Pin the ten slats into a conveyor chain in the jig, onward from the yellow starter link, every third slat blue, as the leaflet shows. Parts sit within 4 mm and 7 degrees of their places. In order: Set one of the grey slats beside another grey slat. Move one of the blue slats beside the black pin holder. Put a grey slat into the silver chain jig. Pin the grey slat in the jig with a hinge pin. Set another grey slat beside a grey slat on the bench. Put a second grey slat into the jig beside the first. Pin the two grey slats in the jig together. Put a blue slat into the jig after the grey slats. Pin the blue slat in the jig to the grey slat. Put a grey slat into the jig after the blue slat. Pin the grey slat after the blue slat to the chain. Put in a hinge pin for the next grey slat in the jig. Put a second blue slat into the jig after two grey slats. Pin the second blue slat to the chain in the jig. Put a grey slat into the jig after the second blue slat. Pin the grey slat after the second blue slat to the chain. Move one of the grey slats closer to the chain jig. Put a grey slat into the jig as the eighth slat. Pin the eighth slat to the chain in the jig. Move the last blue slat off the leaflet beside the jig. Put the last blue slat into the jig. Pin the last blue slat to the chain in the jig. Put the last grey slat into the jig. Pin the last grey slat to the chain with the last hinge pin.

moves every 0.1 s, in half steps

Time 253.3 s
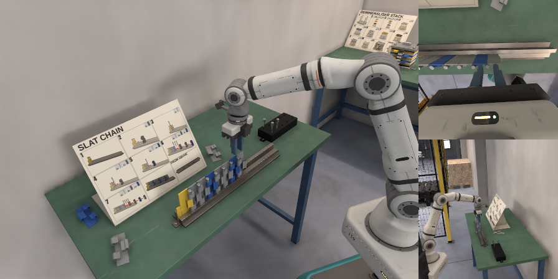C536 R520657454499600501569501573023e603575420

R449512596503440511500
R445528603503434511500
R447532597505434512500
R450534594505434514500
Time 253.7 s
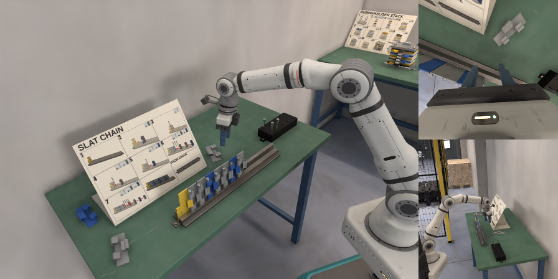C536 R508660476490600499526503596048e594583432

R450536594505434514500
R451544590505438514500
R456550577503446511500
R469552547504460509500
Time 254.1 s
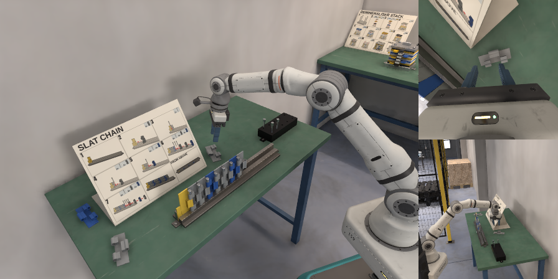C536 R498669494482598495481502598048e584597445

R482548522502474507500
R493532504501486504500
R498520501502494501500
hold
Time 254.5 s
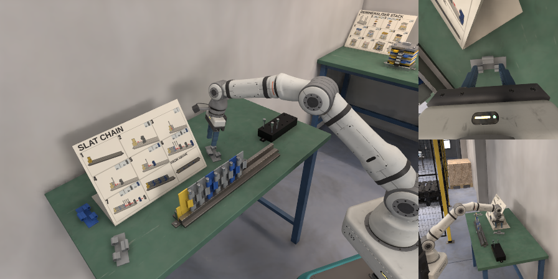C536 R496676497480598493468500595048e582601448

R501502498
R500502500
hold
hold
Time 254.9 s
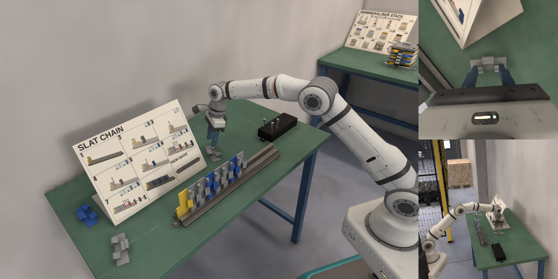C536 R496677497481598494468500595048e581601448

hold
R497516497
R493532496498498499500
R491544495
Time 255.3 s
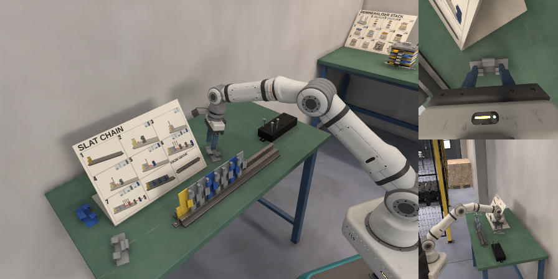C536 R495681496481598493468500595048e580603449

R490542497
R493536496
R492532498
R494524498
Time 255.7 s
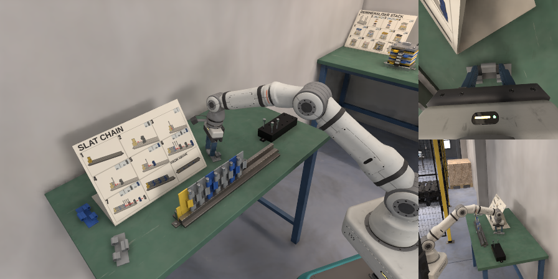C536 R493689496481598493468501595048e578606449

R496514499
R498506499
R500502500
R500500500500500500460
R502500501500500500460
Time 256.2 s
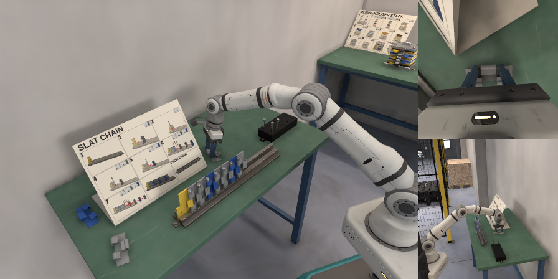C536 R493690496481598493468501595048e577607450

R502500501500500500460
R500500500500500500460
R500500500500500500463
hold
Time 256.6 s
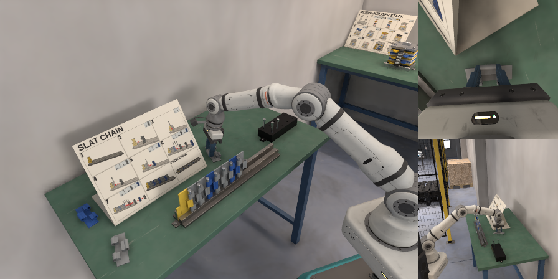C536 R493690496481598493468501595034e577607450

hold
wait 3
R500480500
R502462501500502500500
R507448504499512502500
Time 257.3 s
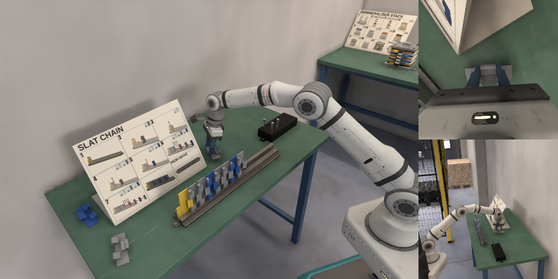C536 R493687496481598493468500595034e578606449

R518450509500524500500
R538468519500540500500
R553490527500554500500
R558504530500556500500
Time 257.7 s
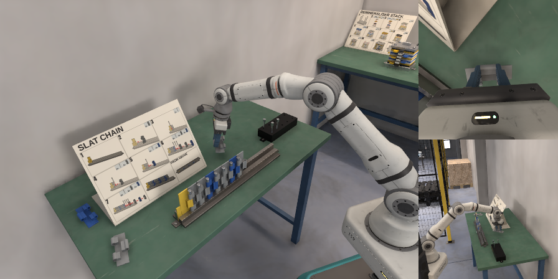C536 R501680500479598500501501600034e584598448

R551510526500550500500
R535516516500538500500
R522520510500526500500
R509522505501516498500
